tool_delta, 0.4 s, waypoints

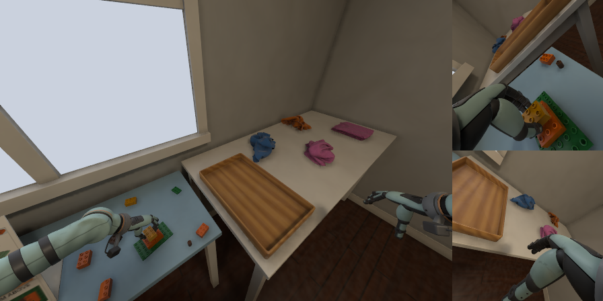R 435 392 236, 0 100 0, -2 0 100, 81, tips 13 -10 103, 18 89 104, 3 90 105. L -292 591 290, 0 100 0, -65 0 -76, 26, tips 13 -19 105, 17 -58 105, 3 -58 105. Base. Head -1 28. Camera 649, 0 58 82, 100 0 0

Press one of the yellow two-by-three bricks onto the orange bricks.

R500499500500500500500 L501500503499501500486t503474492i499518494m500509497 B500500500
